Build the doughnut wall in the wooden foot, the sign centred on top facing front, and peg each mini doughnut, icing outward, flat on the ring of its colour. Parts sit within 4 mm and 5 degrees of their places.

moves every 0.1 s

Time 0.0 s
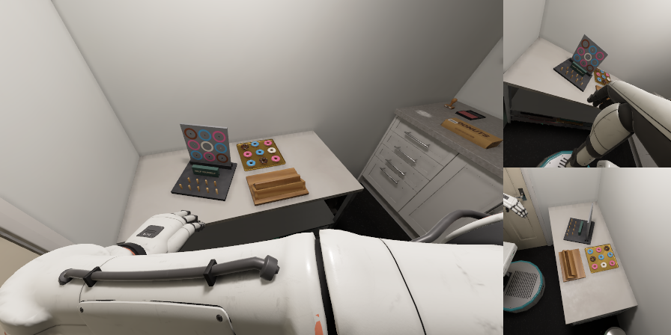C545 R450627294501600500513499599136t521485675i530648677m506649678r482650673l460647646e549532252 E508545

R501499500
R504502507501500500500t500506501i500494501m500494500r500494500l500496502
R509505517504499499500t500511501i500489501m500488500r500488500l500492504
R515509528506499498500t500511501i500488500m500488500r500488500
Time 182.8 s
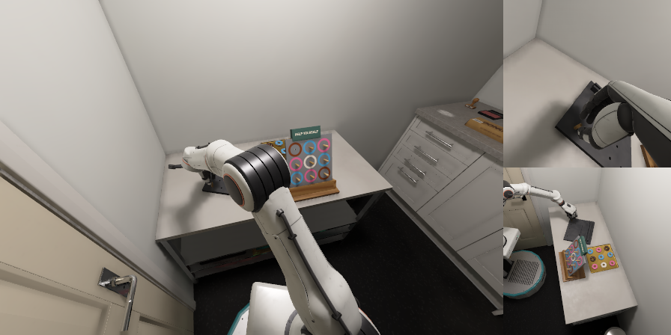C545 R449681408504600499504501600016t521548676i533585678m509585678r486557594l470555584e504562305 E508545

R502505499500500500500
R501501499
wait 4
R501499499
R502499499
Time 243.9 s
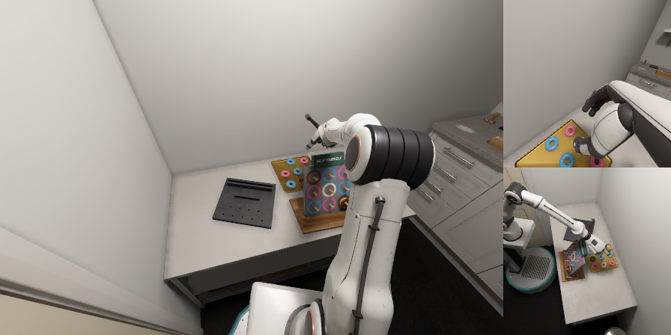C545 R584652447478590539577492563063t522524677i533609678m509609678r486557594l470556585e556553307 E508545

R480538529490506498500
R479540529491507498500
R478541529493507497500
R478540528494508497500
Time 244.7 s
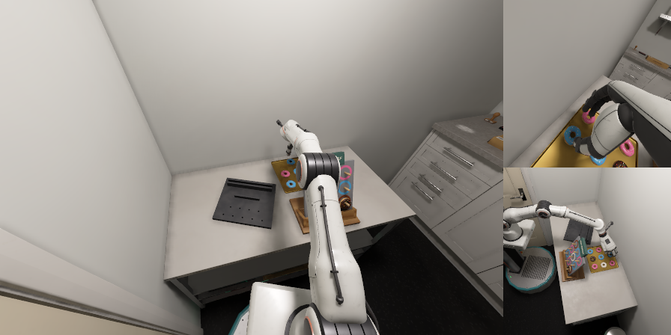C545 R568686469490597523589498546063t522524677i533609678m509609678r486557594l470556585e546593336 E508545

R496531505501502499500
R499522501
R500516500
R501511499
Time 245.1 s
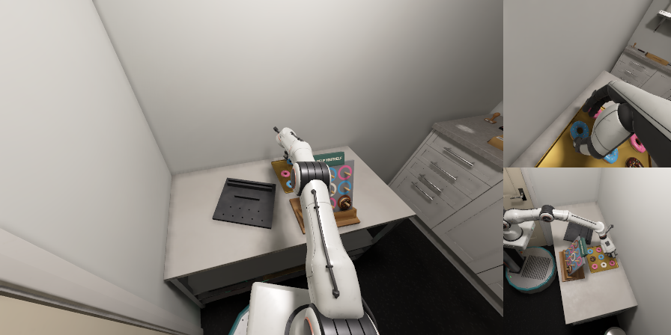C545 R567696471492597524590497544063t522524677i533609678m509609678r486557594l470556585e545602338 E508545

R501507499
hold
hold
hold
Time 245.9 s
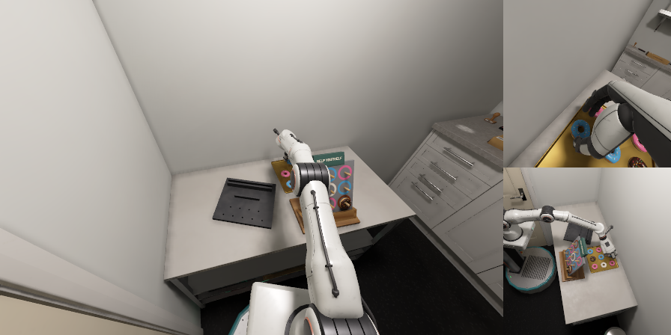C545 R567698471492597524589497545063t522524677i533609678m509609678r486557594l470556585e545603339 E508545

hold
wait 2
R501498498
hold
hold
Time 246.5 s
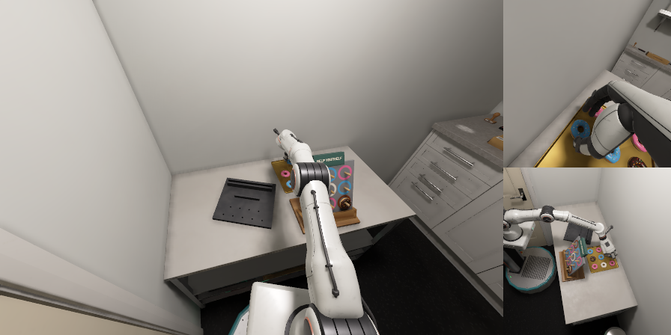C545 R567698471492597524589497545063t522524677i533609678m509609678r486557594l470556585e545602339 E508545

hold
hold
R501499499
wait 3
R501503499
R501507499
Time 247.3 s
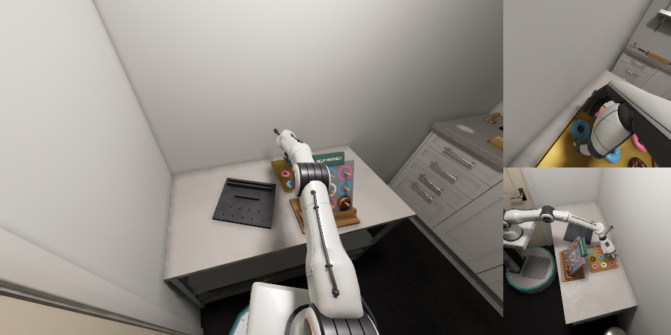C545 R568699471492597524589497545063t522524677i533609678m509609678r486557594l470556585e545603339 E508545

R501511499
R501512499
R501512499
R501511499
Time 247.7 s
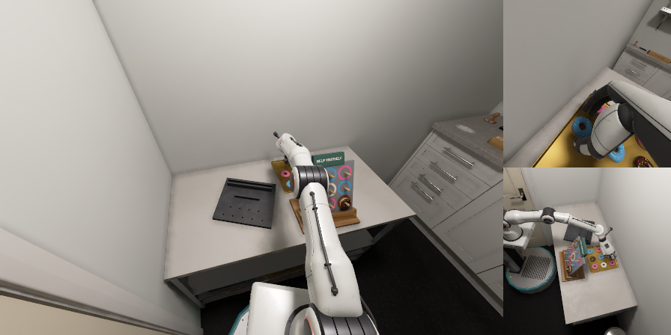C545 R568704471492597524589497545063t522524677i533609678m509609678r486557594l470556585e545607339 E508545

R500507499
R500505498
hold
hold
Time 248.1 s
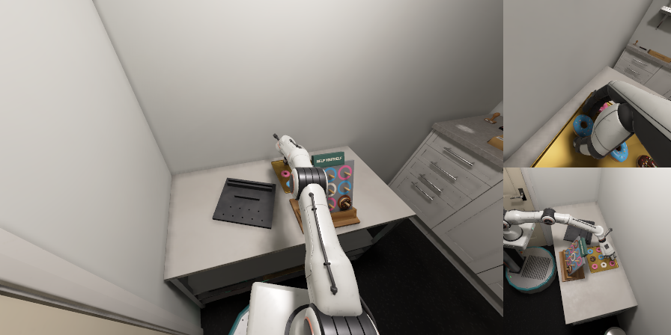C545 R568707471492597524589497545063t522524677i533609678m509609678r486557594l470556585e545608340 E508545

hold
R501501499t500505500i500495500m500495500
hold
R500501498t500505500i500495500m500495500
Rt500505500i500495500m500495500
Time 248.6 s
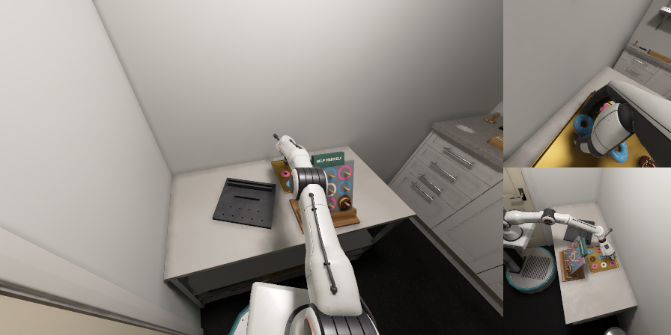C545 R568707471492597524589496545054t522529677i533604678m509605678r486557594l470556585e545609340 E508545

Rt499505500i500495500m500495500
Rt499500500i500499500m500495500
Rt500503499i500499500m500499500r500500499l500500499
Rr500500497l500500498
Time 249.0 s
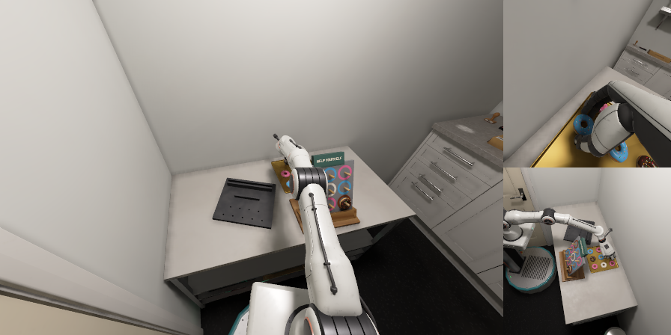C545 R568707471492597524589496545050t522530677i534601678m509602678r486557593l470556584e545609340 E508545

Rt500505499i500498500r500501496l500500497
Rm500499500
R500499499
R500487498
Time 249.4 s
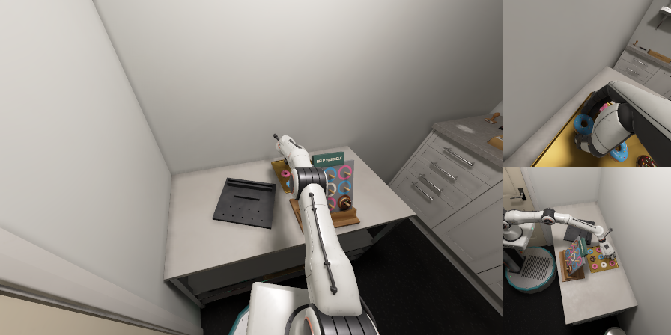C545 R568707471492597524589497545049t521531677i534601678m509603678r486558590l469556582e545609340 E508545

R501471497500499501500r500500499l501500499
R503454493501497501500
R505448486501495501500
R506450479501492501500
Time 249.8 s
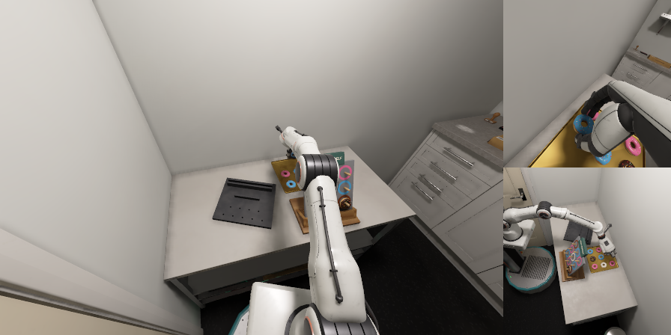C545 R569688467490596525587497549048t522532676i534600678m509603678r486558589l470556581e546592336 E508545

R507455475502491502500
R509456471504490503500
R510454468506489504500
R511453465508489504500
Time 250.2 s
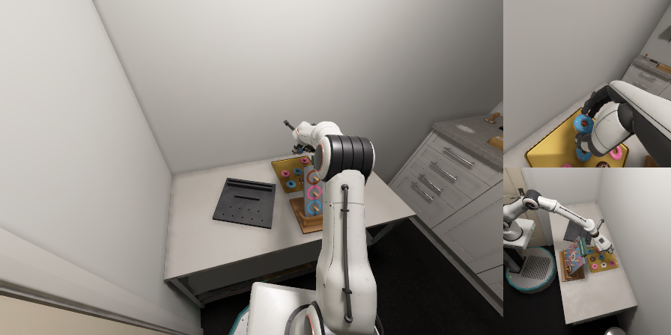C545 R572669455482594530578495562048t522532676i534600678m509603678r486558589l470556581e551567322 E508545

R511454465509490503500t501502500i500498499m500497499
R510455466510491503500
R510455466511491503500
R509456465512492503500
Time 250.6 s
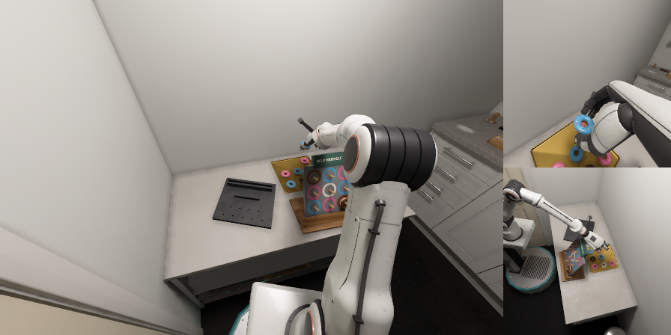C545 R576648442473587542570487571047t522532677i534599678m509601677r486558589l470556581e554549303 E508545

R509457464513492502500
R508460463515493501500
R508462461515493501500
R512465460515493501500
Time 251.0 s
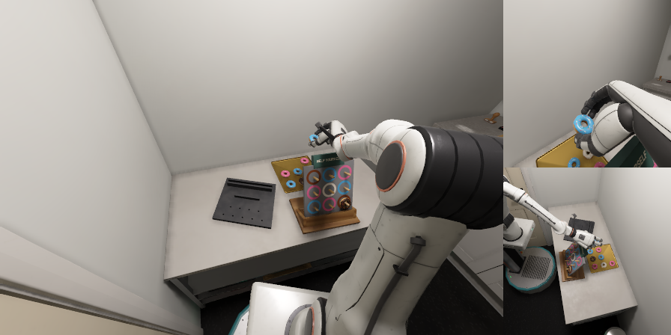C545 R579630427468575557562472573047t522532677i534599678m509601677r486558589l470556581e555539284 E508545

R515469457516493501500
R518478455516494500500
R520486455516494500500
R523498455514495500500
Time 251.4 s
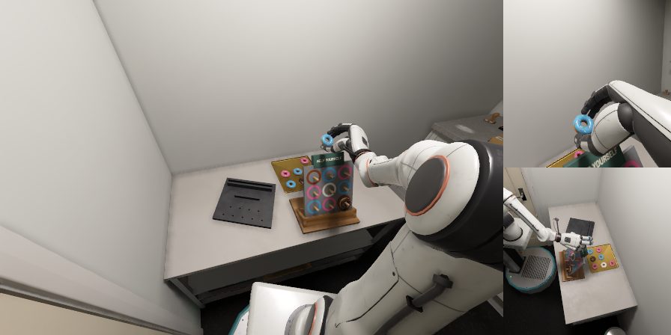C545 R587620409463561571556454569047t522532677i534599678m509601677r486558589l470556581e555535271 E508545

R526509455513497501500
R527519457511498501500
R527529459509499502500
R527536463507500503500
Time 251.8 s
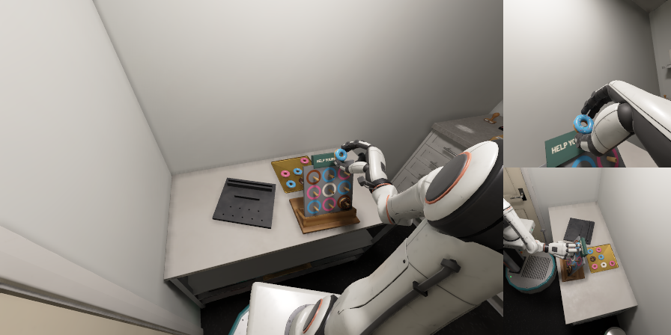C545 R597629391462549578556445562047t522532677i534599678m509601677r486558589l470556581e562537273 E508545

R527541466506501504500
R526542468506502504500
R525543467506502503500
R524542467506503502500
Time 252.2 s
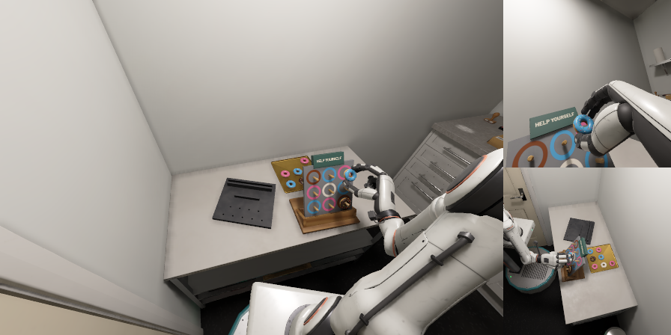C545 R608645377463540584560442554047t522532677i534599678m509601677r486558589l470556581e581546281 E508545

R524542468506503502500
R520540478506502501500
R515538489505502500500
R507530502503502500500
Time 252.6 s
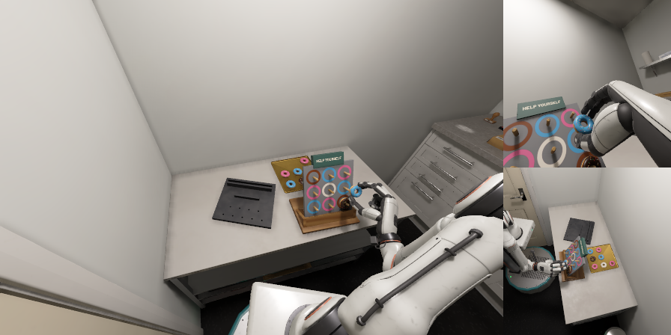C545 R615661370466532588563438547047t522532677i534599678m509601677r486558589l470556581e601562286 E508545

R501519510
R498510511
R497506509500500500500
R498503504
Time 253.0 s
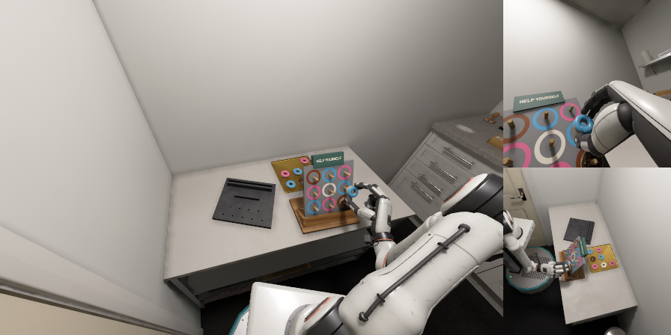C545 R615665374466531589563438546047t522532677i534599678m509601677r486558589l470556581e604568291 E508545

R499500501
hold
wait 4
R499500500t499502499m500499500
R498500500
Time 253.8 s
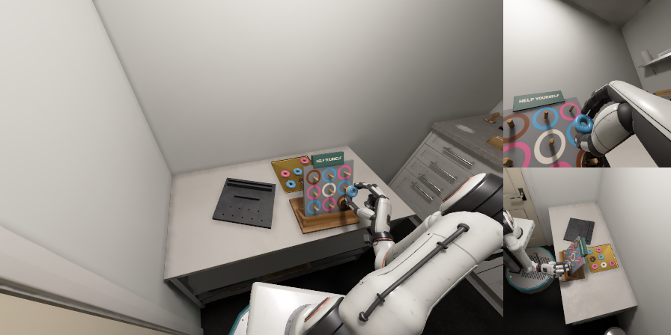C545 R615666374466531589563438546047t522532676i534599678m509601678r486558589l470556581e604568292 E508545

hold
hold
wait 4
R499501500502501500500
R498503502503501499500
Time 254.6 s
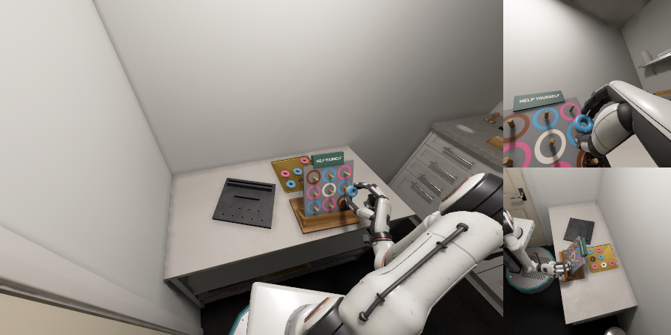C545 R615666375466531589563437546047t522532676i534599678m509601678r486558589l470556581e604569292 E508545

R498505505503501499500
R498505508
R497506510
R497506511
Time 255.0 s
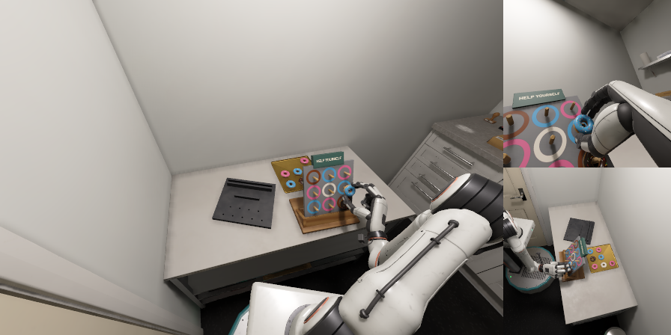C545 R614668378467529590563436543047t522532676i534599678m509601678r486558589l470556581e604573296 E508545

R497506511
R497506509
R497505506
R499503504
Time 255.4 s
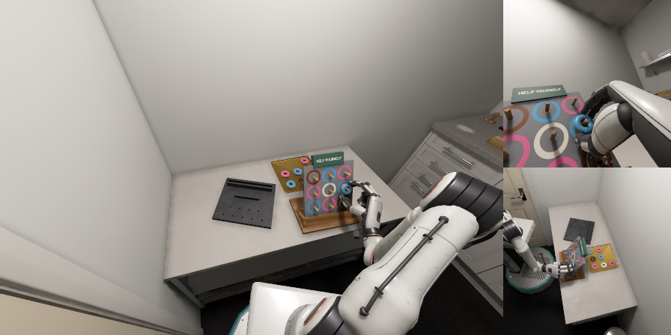C545 R613671382467529590563436544047t522532676i534599678m509601678r486558589l470556581e604576300 E508545

R499502502
R499501501
hold
hold
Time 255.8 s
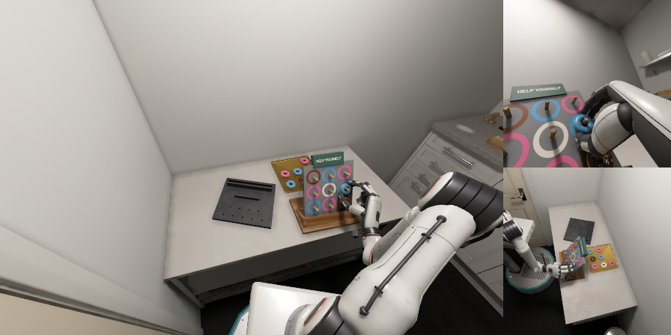C545 R613672383467529590563436544046t522532676i534599678m509601678r486558589l470556581e604576301 E508545

hold
hold
hold
hold
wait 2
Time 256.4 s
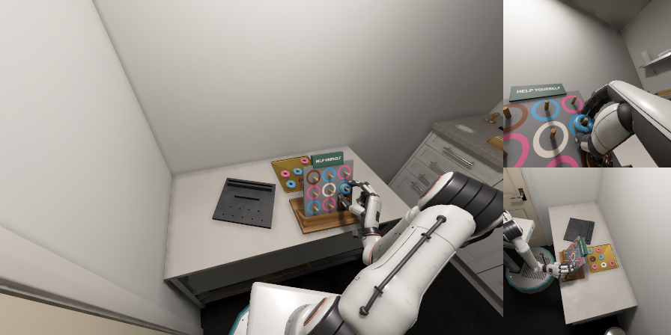C545 R613672383467529590563436544046t522533676i534599678m509601678r486558589l470556581e604576301 E508545

hold
hold
hold
hold
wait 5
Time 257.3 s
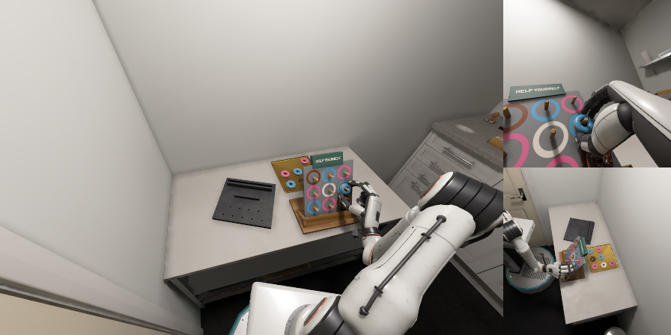C545 R613672383467529590563436544046t522532676i534599678m509601678r486558589l470556581e604576301 E508545

hold
hold
hold
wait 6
Rt500501500m500499500
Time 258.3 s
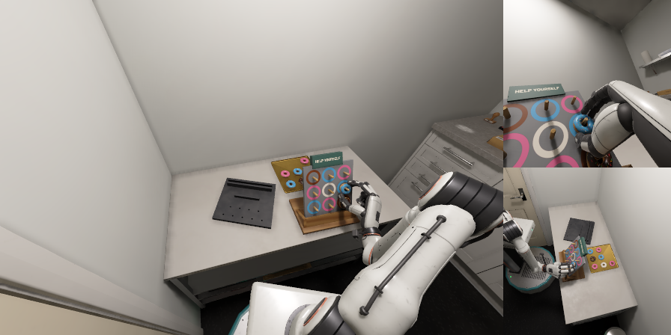C545 R613672383467529590563436544046t522532676i534599678m509601678r486558589l470556581e604576301 E508545

R499500500t500501500m500499500
Rt500499500i500501500m500501500
Rt500498500i500502500m500502500
Rt500497500i500503500m500503500
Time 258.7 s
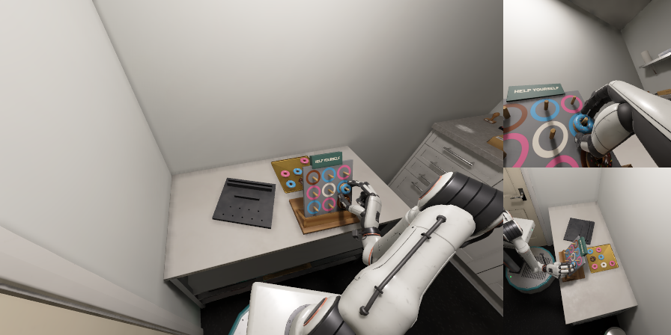C545 R613672383467529590563436544048t522532676i534600678m509603678r486558589l470556581e604577301 E508545

Rt499496500i500503500m500503500
Rt499492500i500506500m500505500r500500501l500500501
Rt499491501i500506500r500500503l500500502
Rt499491501l500500503
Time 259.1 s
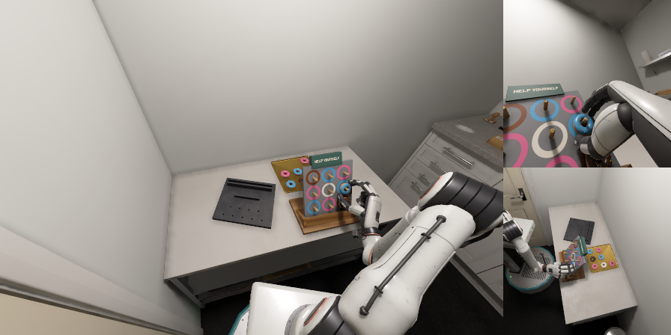C545 R613672383467529590563436544059t522527676i534607678m509608678r486558590l470556582e604577301 E508545

Rt499492501r500500503
Rt498494501
Rl501500501
hold
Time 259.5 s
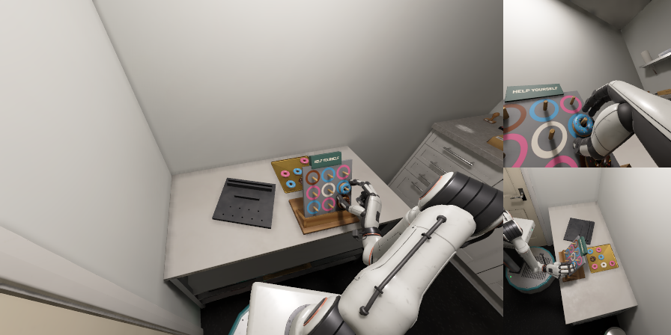C545 R613672383467529590563436544065t522522677i534608678m509608678r486558593l470556584e604576301 E508545

R499499500
R500496495
R502490484t499499500
R502480476499500500500t500503500
